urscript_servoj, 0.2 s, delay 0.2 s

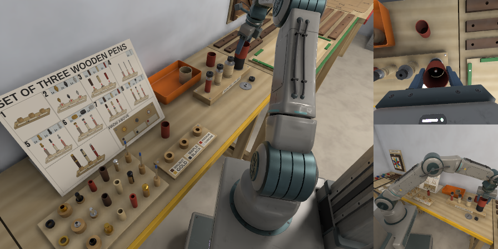R joints 86 49 7 62 4 63 -58, 176 -666 986, 16 -9 -98, -44 -90 1, 53. Torso joints 524. Base. Camera 216 312 1495, 12 -67 -73, -97 -23 5
servoj([1.5041, 0.8556, 0.1155, 1.0809, 0.0626, 1.1019, -1.0064])
rq_move(131)
set_torso([0.524])
set_base([0.000, 0.000, 0.0000])

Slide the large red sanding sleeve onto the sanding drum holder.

servoj([1.5041, 0.8926, 0.1135, 1.1197, 0.0638, 1.0269, -1.0153])
rq_move(137)
set_base([0.000, 0.000, 0.0001])
